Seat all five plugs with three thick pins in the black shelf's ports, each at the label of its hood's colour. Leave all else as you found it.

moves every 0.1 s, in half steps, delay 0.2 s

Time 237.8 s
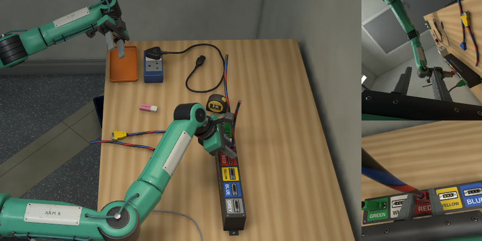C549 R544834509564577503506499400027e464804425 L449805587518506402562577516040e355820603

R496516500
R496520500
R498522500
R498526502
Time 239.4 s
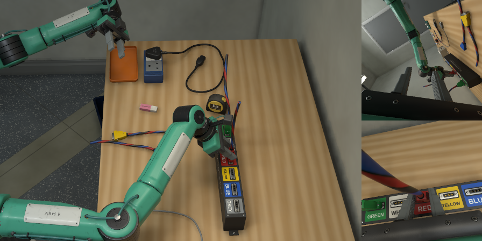C549 R543836509564576503506499400027e464805425 L449805587518506402562577516040e355820603

hold
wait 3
R498492502500500504500
R498482500
hold
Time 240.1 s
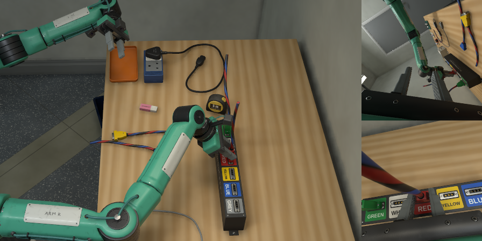C549 R543836509564576503506499400027e464805425 L449805587518506402562577516040e355820603

R496480500
hold
hold
hold
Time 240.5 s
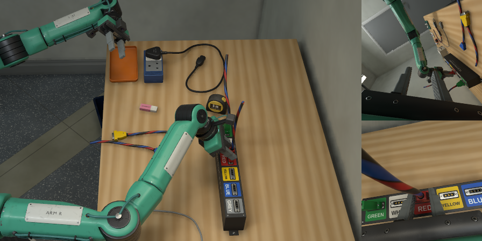C549 R544836509562579503506499400027e464804426 L449805587518506402562577516040e355820603

R494494500500500500500
hold
hold
hold
R494494500500500500516
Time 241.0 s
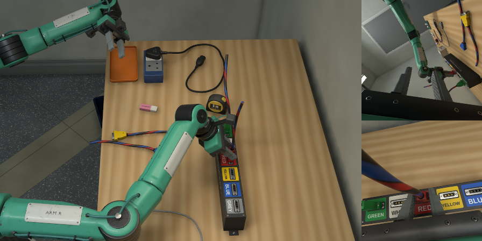C549 R544836509562579503506499400027e464804426 L449805587518506402562577516040e355820603

hold
hold
hold
hold
R482486499500500496500
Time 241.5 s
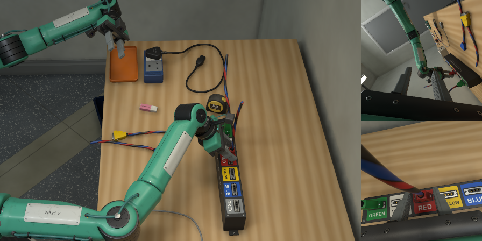C549 R543835509562578503506499400043e464804426 L449805587518506402562577516040e355820603

R460468499
R434456500
R416452503500502502523
R410450509502510506500
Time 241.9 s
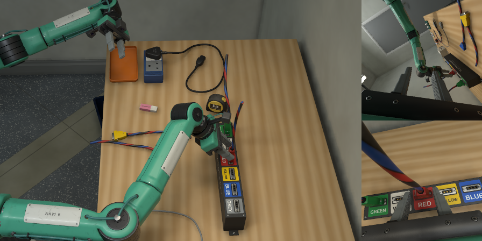C549 R540833508563577503506499400043e464803423 L449805587518506402562577516040e355820603

R411450517504518510500
R413452525504522512500
R413456533504524514500
R409476537504524514500
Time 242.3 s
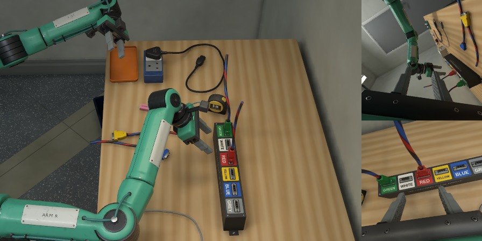C549 R522823510561579501500501400066e463800422 L449805587518506402562577516040e355820603

R407500541504524514500e498478550
R411530539504524514500e497468542
R419550535504524514500e495464536
R431568530504524514500e499492536
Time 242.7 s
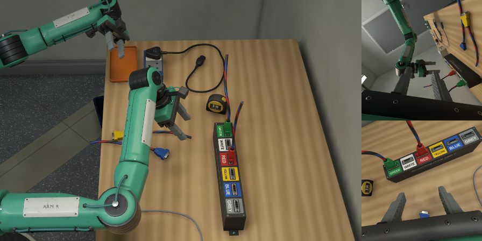C549 R504818518552585494483503402066e464795432 L449805587518506402562577516040e355820603

R441578524506524514500e501520532
R455584519506522514500e503538528
R470584509504520512500
R482570505504516510500
